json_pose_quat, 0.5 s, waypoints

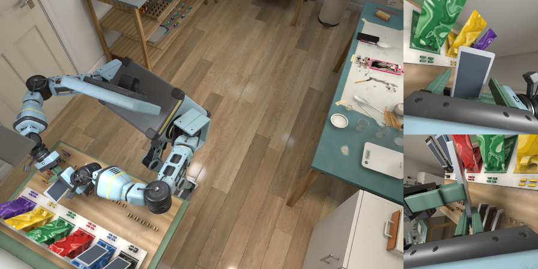R 539 -89 189, 5 72 -70, 58 -59 -56, 7. L 581 -53 208, 58 -58 -57, -5 -73 69, 86. Base. Camera 552 723 1417, -40 -32 -86, -62 79 -1
{"right": {"position": [0.539, -0.089, 0.189], "rotation": [0.363, -0.879, -0.272, -0.143], "gripper": 0.007}, "left": {"position": [0.581, -0.053, 0.208], "rotation": [0.359, 0.881, 0.089, 0.294], "gripper": 0.086}, "base": [0.000, 0.000, 0.000]}

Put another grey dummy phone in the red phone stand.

{"right": {"rotation": [0.364, -0.879, -0.272, -0.144], "gripper": 0.000}, "left": {"gripper": 0.046}}
